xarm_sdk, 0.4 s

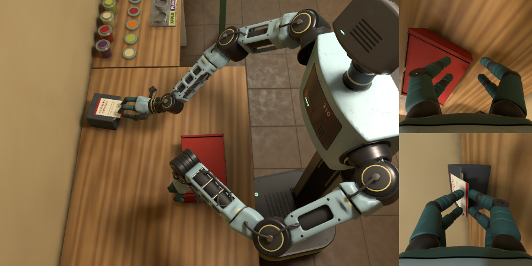R 683 -358 939, 84 -34 -42, -39 15 -91, 6, tips 19 -10 131, 19 12 131, -19 12 131, -19 -13 131. L 501 37 998, 2 0 -100, 94 33 2, 51, tips 18 34 131, 19 -33 131, -19 -33 131, -19 33 131. Base. Camera 515 445 2184, -7 -46 -89, -98 20 -3
right.set_servo_cartesian([682.8, -358.4, 939.5, -115.0, -0.2, -111.8])
right.set_gripper_position(44)
right.move_thumb(18.8, -10.0, 131.1)
right.move_index(18.6, 12.0, 130.8)
right.move_middle(-18.6, 12.3, 130.8)
right.move_ring(-18.6, -12.9, 130.7)
left.set_servo_cartesian([501.1, 36.8, 997.5, 178.9, 0.1, 109.2])
left.set_gripper_position(386)
left.move_thumb(18.2, 34.0, 131.1)
left.move_index(18.6, -33.0, 131.2)
left.move_middle(-18.6, -32.8, 131.1)
left.move_ring(-18.6, 32.7, 131.1)
base.move(0.0, 0.0, 0.0)

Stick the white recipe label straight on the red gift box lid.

right.set_servo_cartesian([683.6, -357.6, 944.3, -115.0, -0.3, -111.8])
right.set_gripper_position(3)
right.move_thumb(18.8, -6.1, 131.2)
right.move_index(18.6, 5.0, 130.9)
right.move_middle(-18.6, 6.1, 130.8)
right.move_ring(-18.6, -6.6, 130.7)
left.set_servo_cartesian([480.8, 34.0, 993.5, 179.6, -0.4, 80.8])
left.set_gripper_position(292)
left.move_thumb(18.2, 27.9, 131.1)
left.move_index(18.6, -25.6, 131.2)
left.move_middle(-18.6, -25.7, 131.2)
left.move_ring(-18.6, 26.5, 131.1)
